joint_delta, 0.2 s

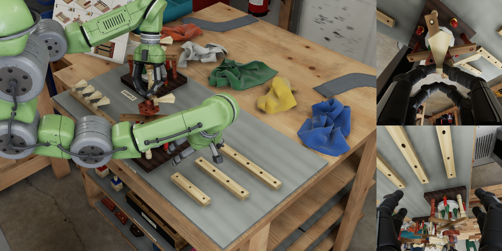R joints 35 -17 74 49 148 152 -73, 454 -319 1022, 13 48 -87, -97 26 0, 124, tips 19 -70 147, 18 70 147, -18 70 146, -18 -70 146. L joints -26 19 66 21 132 157 -94, 481 -81 1087, -31 -19 -93, 51 -86 1, 5, tips 18 10 146, 18 -11 146, -18 -5 145, -18 4 145. Torso joints 826. Base. Camera -177 -999 1885, 51 57 -64, 73 -68 -2

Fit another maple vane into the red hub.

R500501499499500500500501t500500500i500500500m500500500r500500500 L493509495492489496501495t500475486i500535477m500533477r500467476 B500500500
